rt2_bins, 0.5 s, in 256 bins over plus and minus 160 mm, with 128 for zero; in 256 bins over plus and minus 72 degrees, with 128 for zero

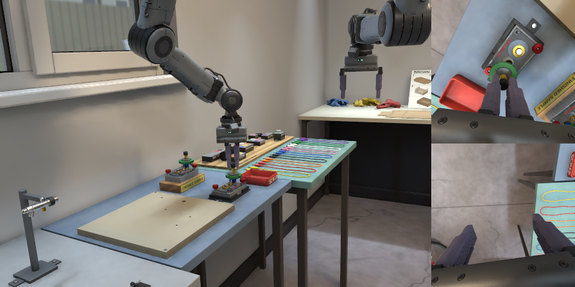R 508 -95 1099, 0 0 -100, 0 100 0, 94. L 331 280 898, 0 0 -100, -29 96 0, 14. Base. Camera -828 -188 1239, 89 40 -21, 40 -91 -6

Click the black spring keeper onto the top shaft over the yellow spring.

0 128 128 128 128 128 128 0 127 127 126 128 128 128 175 128 128 128
